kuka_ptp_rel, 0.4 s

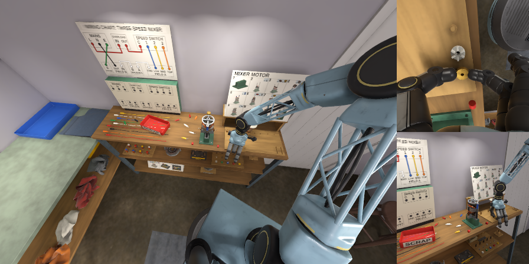R joints -2 39 35 123 -45 30 -121, 523 272 6, -1 0 -100, -98 -20 1, 19, tips 0 -23 157, 30 95 176, 0 19 160, -30 95 176. Torso joints 530. Camera 14 242 805, 50 31 -81, 53 -85 0

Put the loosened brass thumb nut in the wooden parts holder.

PTP_REL {A1 -0.25, A2 0.26, A3 -0.33, A4 0.03, A5 -0.37, A6 -0.31, A7 0.32}
GRIP(17.1)
SET_thumb({thumb_x 0.0, thumb_y -3.2, thumb_z 1.2})
SET_middle({middle_x 0.0, middle_y 5.6, middle_z 1.8})
